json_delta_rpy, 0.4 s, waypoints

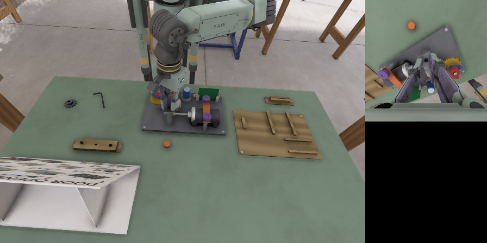R 611 -44 956, 0 0 -100, -66 -75 0, 17. Base. Camera 1026 -79 1411, -59 12 -80, 14 99 4

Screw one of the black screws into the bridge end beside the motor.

{"arm": {"position": {"x": -1.4, "y": -6.0, "z": 0.1}, "rotation": {"roll": 0.0, "pitch": -0.4, "yaw": 56.2}}}
